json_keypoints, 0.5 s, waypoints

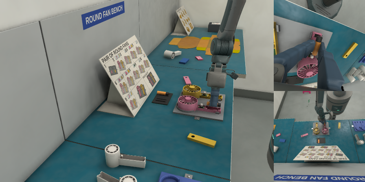R 405 -148 51, -4 30 -95, -13 94 30, 14. Base. Camera 260 798 594, 43 -77 -46, -88 -47 -3
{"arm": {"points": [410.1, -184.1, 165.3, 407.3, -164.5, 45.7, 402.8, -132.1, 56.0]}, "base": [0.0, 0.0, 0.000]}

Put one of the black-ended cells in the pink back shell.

{"arm": {"points": [407.8, -185.5, 151.3, 406.4, -163.1, 32.5, 402.5, -135.6, 41.3]}, "base": [0.1, 0.2, 0.000]}
